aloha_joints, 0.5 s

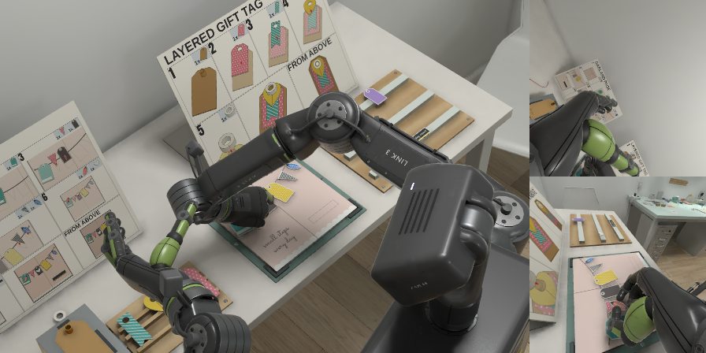R joints 97 12 -121 69 -86 108 21, 525 -217 30, 30 -35 -89, -76 -65 0, 2, tips 18 34 106, 18 58 108, 7 43 69, -10 41 62, -21 40 56. L joints 75 43 -19 138 56 -91 149, 417 131 455, 52 -85 5, -83 -48 27, 96, tips 15 12 123, 21 -106 124, 4 -106 125, -13 -107 122, -28 -104 102. Torso joints 331. Base. Camera -157 639 1389, 39 -52 -76, -84 -55 -5
[1.312, 0.757, -0.326, 2.410, 0.971, -1.596, 2.599, 1.00, 0.015, 0.012, 0.123, 0.021, -0.106, 0.124, 0.004, -0.106, 0.125, -0.013, -0.107, 0.122, -0.028, -0.104, 0.102, 1.701, 0.211, -2.119, 1.212, -1.508, 1.877, 0.372, 0.02, 0.018, 0.034, 0.106, 0.018, 0.058, 0.108, 0.007, 0.043, 0.069, -0.010, 0.041, 0.062, -0.021, 0.040, 0.056, 0.331, 0.000, 0.000, 0.000]

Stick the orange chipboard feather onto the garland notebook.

[1.311, 0.757, -0.325, 2.411, 0.971, -1.595, 2.599, 1.00, 0.015, 0.012, 0.123, 0.021, -0.106, 0.124, 0.004, -0.106, 0.125, -0.013, -0.107, 0.122, -0.028, -0.104, 0.102, 1.675, 0.139, -2.120, 1.138, -1.490, 1.876, 0.373, 0.00, 0.018, 0.034, 0.105, 0.019, 0.056, 0.107, 0.007, 0.043, 0.070, -0.010, 0.041, 0.061, -0.021, 0.040, 0.056, 0.332, 0.000, 0.000, 0.000]
